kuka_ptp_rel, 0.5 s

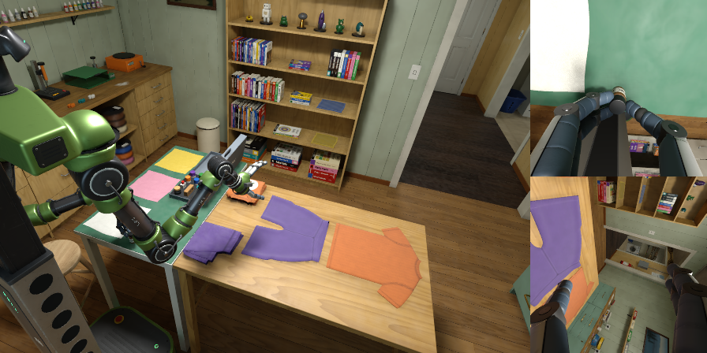R joints 18 12 123 -13 -100 -20, 624 -416 1120, 91 -27 -31, 38 25 89, 126, tips 0 -75 146, 12 74 147, -12 74 147. L joints -33 -25 126 29 -74 132, 280 30 853, 0 0 -100, 18 -98 0, 14, tips 0 16 145, 12 -15 147, -12 -14 146. Torso joints 658. Base. Camera -300 -907 1895, 72 37 -58, 50 -87 6

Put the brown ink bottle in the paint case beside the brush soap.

L: PTP_REL {A1 -0.10, A2 0.84, A3 4.30, A4 -0.66, A5 -4.45, A6 2.65}
L: GRIP(0.4)
L: SET_thumb({thumb_x 0.0, thumb_y -1.3, thumb_z -0.1})
L: SET_middle({middle_x 0.0, middle_y 1.2, middle_z -0.1})
